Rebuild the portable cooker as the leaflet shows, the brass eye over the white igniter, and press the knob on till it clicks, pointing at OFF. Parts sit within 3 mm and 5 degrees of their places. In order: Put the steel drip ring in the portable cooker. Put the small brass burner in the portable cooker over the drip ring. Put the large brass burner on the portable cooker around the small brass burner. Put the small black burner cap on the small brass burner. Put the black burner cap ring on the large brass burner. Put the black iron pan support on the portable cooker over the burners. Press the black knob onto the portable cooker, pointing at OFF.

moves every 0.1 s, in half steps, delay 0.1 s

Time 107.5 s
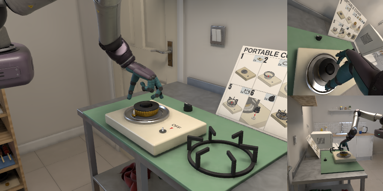C520 R495587483498600498600502497080t515488623i518605624m505562611r490541566l478539559e477482412

hold
Rm500498493
hold
hold
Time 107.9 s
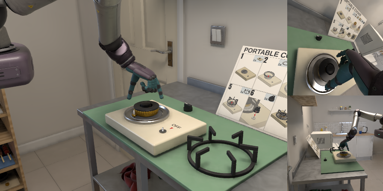C520 R495587483498600498600502497071t515488623i515605623m506543578r490541566l478539559e477482412

hold
R509488489503504500500t500510501i500490502
R522476477506510500500t500516501i500481502
R540474463510518498500t500515501
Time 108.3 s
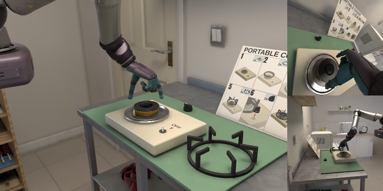C520 R496586482498600499600502495063t515494624i515600625m506543575r490541566l478539559e476481412

R556478450513524498500t500512500i500487500e483492443
R568486439518530497500t500513500i500488500e481504433
R578492430520532496500t500514500i500488500e479510429
R582498425521534494500t500512500i500488500e479516432
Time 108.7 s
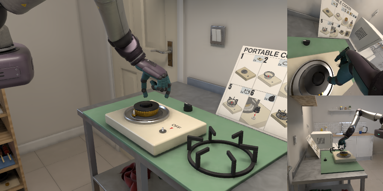C520 R506583473500600508598502480036t515511624i515580625m506543575r490541566l478539559e473479402

R586502424521536491500t500510500i500493500e481522442
R586504424521538491500t500508500i500495500e481524445
R585508425519538490500t500502500i499496500e485530453
R585510425519538487500i499499500e487534457
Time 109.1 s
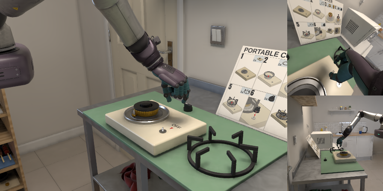C520 R523583460507598520591502458019t515523625i515571625m506543575r490541566l478539559e469483391

R584514427519536487500t500504499i500494499m500500499r500500499e490540465
R585516425517536486500t500502500i500498500r500499500e492542469
R585518428517538486500t501505499i501494499e497548479
R584522430516538485500t500499500i500501500m500500501r500500501e499552483
